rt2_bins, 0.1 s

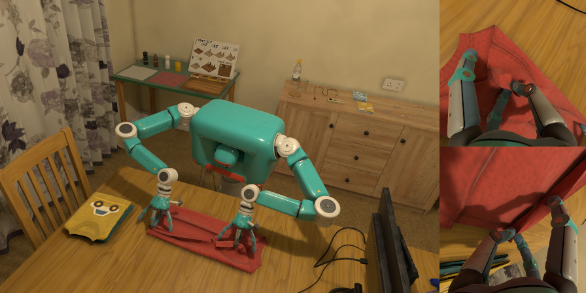R 522 -120 31, 54 6 -84, 83 9 55, 0, tips 0 -3 124, 75 0 122, 0 10 125, -76 0 122. L 441 227 45, 54 6 -84, 83 9 54, 0, tips 0 4 124, 75 0 122, 0 -10 124, -76 0 122. Base. Camera 1208 476 1056, -75 -35 -56, -47 88 7

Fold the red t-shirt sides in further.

0 126 128 128 128 126 128 255 128 128 128 128 128 128 128 128 128 128 128 128 127 128 126 128 126 128 255 128 128 128 128 128 128 128 128 128 128 128 128 128 128 128
